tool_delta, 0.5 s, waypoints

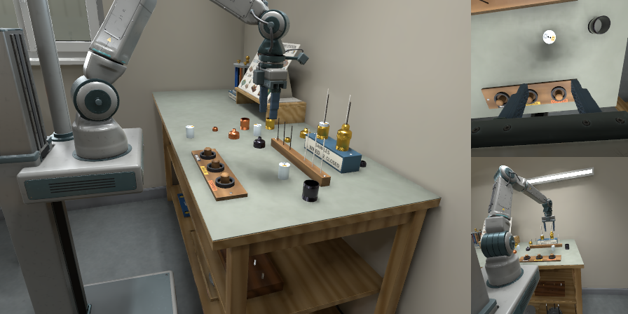R 97 217 850, -1 100 1, 29 1 -96, 64. Base. Camera 432, 1 39 92, 100 -2 0

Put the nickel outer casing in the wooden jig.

R582639628500501497500 B500500500
